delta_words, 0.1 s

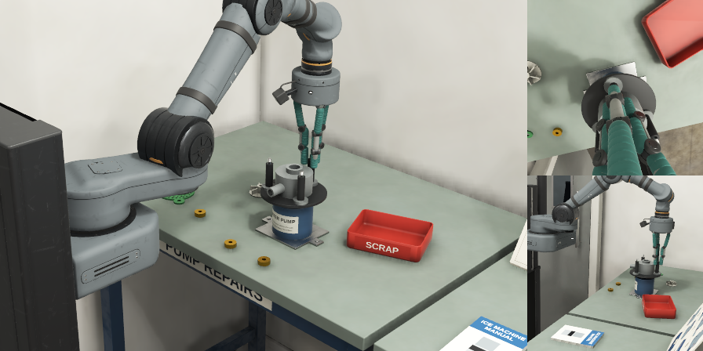R 118 754 1735, 0 100 0, 97 0 -25, 15. Base. Camera 912, 1 42 91, 100 -2 0

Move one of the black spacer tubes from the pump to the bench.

R up 1 close 4 B500500500
